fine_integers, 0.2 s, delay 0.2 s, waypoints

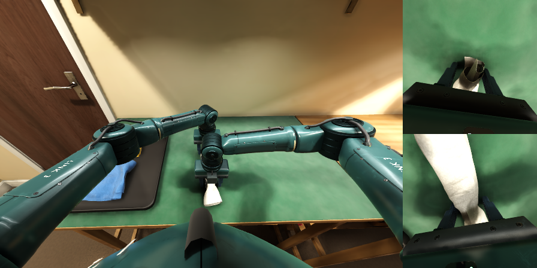R 383 -36 813, 0 -2 -100, 0 -100 2, 57. L 544 -25 813, 1 -1 -100, -1 -100 1, 57. Base. Head 0 42. Camera 113 0 1310, 74 0 -67, 0 -100 0
38274,-3596,81287,31190,19,-7,5686,54383,-2540,81259,31284,-205,141,5729,0,0,0,-8,7313

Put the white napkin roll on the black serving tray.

38263,-3706,81191,31178,-12,-64,4986,54361,-2695,81196,31222,-223,138,4932,0,-8,-1,14,7317
